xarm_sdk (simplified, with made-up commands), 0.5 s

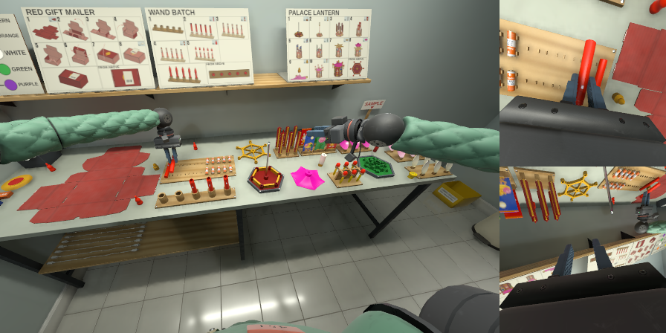R 649 -331 302, 78 46 -42, -51 86 0, 36. L 840 272 80, -28 0 -96, -1 100 1, 19. Base. Camera 146 -15 616, 74 -11 -67, -15 -99 0
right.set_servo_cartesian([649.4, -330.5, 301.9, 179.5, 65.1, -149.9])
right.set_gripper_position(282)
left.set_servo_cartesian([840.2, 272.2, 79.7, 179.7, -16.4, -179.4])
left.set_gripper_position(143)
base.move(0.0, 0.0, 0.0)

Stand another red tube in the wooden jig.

right.set_servo_cartesian([648.9, -330.1, 302.7, 179.6, 65.1, -149.9])
left.set_servo_cartesian([746.2, 250.1, 112.3, 179.9, 22.0, -179.3])
left.set_gripper_position(0)
base.move(0.1, 0.0, 0.0)
